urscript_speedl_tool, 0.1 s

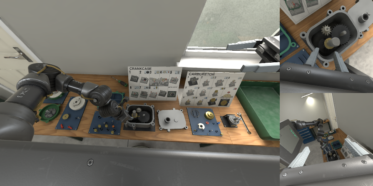R 309 201 275, -96 24 15, 18 8 98, 110. L -72 639 252, 36 91 20, 62 -7 -78, 46. Base. Head 3 56. Camera 750, 0 83 56, 100 0 0

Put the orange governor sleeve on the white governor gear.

speedl(in_tool([0.000, 0.000, 0.000, 0.00, 0.00, 0.00]), a=5) # right
rq_move(0) # right
speedl(in_tool([-0.056, -0.022, -0.020, 0.24, -0.07, -0.64]), a=5) # left
rq_move(148) # left
set_base([0.000, 0.000, 0.00])
set_head([0.00, 0.00])
